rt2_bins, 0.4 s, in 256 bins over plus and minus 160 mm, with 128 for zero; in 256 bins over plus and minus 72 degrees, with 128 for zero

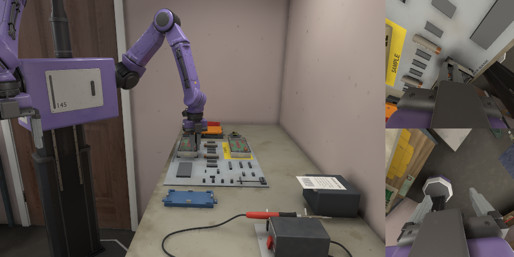R 415 -280 229, 0 0 -100, 0 -100 0, 94. L 375 372 51, 0 0 -100, -47 -88 0, 12. Base. Camera 1125 -410 439, -67 69 -27, 72 70 -1

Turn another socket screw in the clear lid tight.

0 128 128 128 128 128 128 0 128 128 128 128 128 213 221 128 128 128
